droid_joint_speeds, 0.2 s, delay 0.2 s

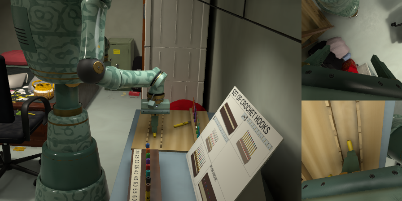R joints -25 22 4 108 51 -97 -21, 207 -351 32, 0 1 -100, -81 59 0, 0. L joints -6 3 -8 109 46 -125 53, 300 211 83, 0 0 -100, 0 100 0, 110. Torso joints 501. Base. Camera -597 -1326 566, 59 74 -31, 78 -62 2

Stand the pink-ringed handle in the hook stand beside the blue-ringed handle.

[0.05, 0.02, 0.00, -0.04, 0.03, -0.01, -0.01, 1.00, 0.00, 0.00, 0.00, 0.00, 0.00, 0.00, 0.00, 0.00, 0.000, 0.000, 0.000, 0.00]
